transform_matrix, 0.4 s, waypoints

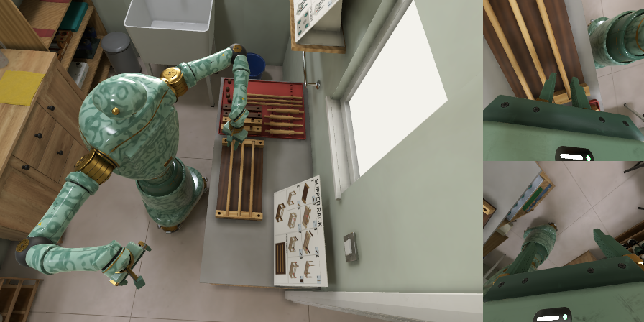R 403 -424 310, 0 0 -100, 0 -100 0, 110. L 384 225 111, 1 -25 -97, -100 4 -2, 28. Base. Camera 718 -326 1297, -19 38 -90, 86 51 3
right matrix: 1.000 0.001 -0.001 0.403 0.001 -1.000 0.000 -0.424 -0.001 0.000 -1.000 0.310; gripper: 0.110
left matrix: -0.045 -0.999 0.009 0.384 -0.967 0.041 -0.252 0.225 0.251 -0.020 -0.968 0.111; gripper: 0.028
base: 0.000 0.000 0.000

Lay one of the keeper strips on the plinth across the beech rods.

right matrix: 1.000 0.001 0.000 0.403 0.001 -1.000 -0.001 -0.423 0.000 0.001 -1.000 0.310
left matrix: -0.404 -0.913 -0.053 0.345 -0.902 0.407 -0.142 0.308 0.151 -0.010 -0.988 0.113; gripper: 0.032
